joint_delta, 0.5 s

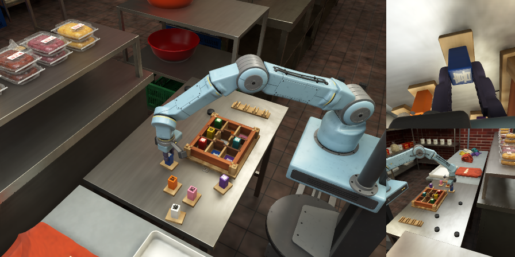R joints -33 66 -1 64 -14 59 21, 613 357 57, -1 0 -100, -9 -100 0, 25. Torso joints 503. Camera 142 1046 938, 35 -67 -66, -88 -48 3

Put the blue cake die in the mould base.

R490432475566519504567490
